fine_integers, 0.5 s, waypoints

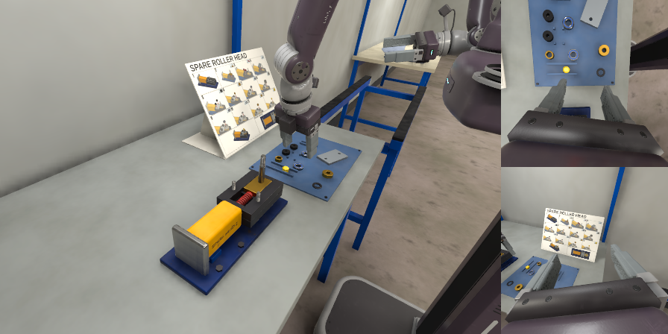R 325 -223 317, 94 26 -22, 31 -92 25, 94. L 401 179 121, -6 -33 -94, -98 17 0, 65. Base. Camera 174 766 448, 45 -71 -54, -82 -56 6
32514,-22324,31744,-23627,-6403,-19659,9400,40063,17944,12094,18378,-21925,3228,6530,0,0,0

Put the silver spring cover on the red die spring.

32530,-22365,31732,-23625,-6418,-19659,9400,36903,-1248,6134,14251,-20503,5347,6530,1,-24,-2
